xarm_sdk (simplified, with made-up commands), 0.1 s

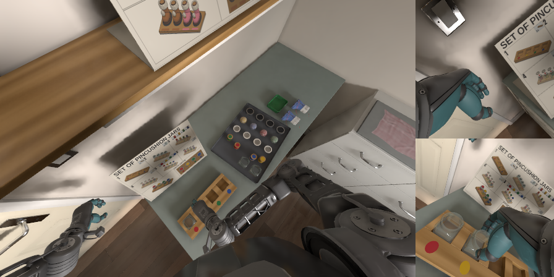R 150 41 85, 1 -1 -100, 88 47 0, 43, tips 15 17 124, 24 75 125, 6 75 125, -10 43 56. L 296 428 209, 0 2 -100, -96 -28 -1, 29, tips 15 -25 124, 24 -69 125, 6 -69 126, -10 -40 66. Base. Head -19 69. Camera 213 -18 871, 34 -12 -93, -33 -94 0
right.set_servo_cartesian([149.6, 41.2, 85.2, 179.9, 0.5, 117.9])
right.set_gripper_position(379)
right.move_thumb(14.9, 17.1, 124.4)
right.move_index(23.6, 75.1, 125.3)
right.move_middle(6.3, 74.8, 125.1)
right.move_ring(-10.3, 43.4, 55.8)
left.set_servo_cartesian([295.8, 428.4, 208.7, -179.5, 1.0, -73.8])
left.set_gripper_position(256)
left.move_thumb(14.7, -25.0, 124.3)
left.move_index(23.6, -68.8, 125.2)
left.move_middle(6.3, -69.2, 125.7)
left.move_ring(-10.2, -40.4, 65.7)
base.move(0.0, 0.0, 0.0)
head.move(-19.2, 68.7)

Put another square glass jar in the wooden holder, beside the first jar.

right.set_servo_cartesian([149.6, 41.2, 80.2, 179.8, 0.5, 117.9])
right.set_gripper_position(247)
right.move_thumb(16.7, 46.5, 117.3)
right.move_index(21.9, 60.7, 122.3)
right.move_middle(6.1, 60.3, 120.4)
right.move_ring(-10.2, 43.5, 55.9)
left.set_servo_cartesian([295.9, 428.5, 208.8, -179.5, 1.0, -73.8])
left.set_gripper_position(260)
left.move_thumb(14.6, -24.8, 124.4)
left.move_index(23.4, -69.2, 125.9)
left.move_middle(6.3, -69.4, 125.8)
left.move_ring(-10.2, -40.4, 65.8)
base.move(0.1, -0.1, 0.0)
head.move(-19.1, 68.7)
